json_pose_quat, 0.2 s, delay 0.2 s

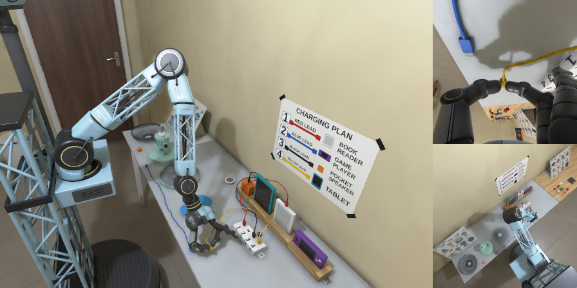R 484 -391 47, 20 -48 -85, 98 17 14, 6, tips 0 -19 158, 30 102 173, 0 10 161, -30 102 173. Base. Camera 206 -1011 940, 36 78 -52, 91 -41 2
{"arm": {"position": [0.484, -0.391, 0.047], "rotation": [0.245, 0.634, 0.724, -0.119], "gripper": 0.006, "thumb": [0.000, -0.019, 0.158], "index": [0.030, 0.102, 0.173], "middle": [0.000, 0.010, 0.161], "ring": [-0.030, 0.102, 0.173]}, "base": [0.000, 0.000, 0.000]}

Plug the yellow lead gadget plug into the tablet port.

{"arm": {"position": [0.484, -0.391, 0.050], "rotation": [0.243, 0.634, 0.725, -0.120], "gripper": 0.000, "thumb": [0.000, -0.015, 0.155], "index": [0.030, 0.095, 0.176], "middle": [0.000, 0.002, 0.157], "ring": [-0.030, 0.095, 0.176]}}
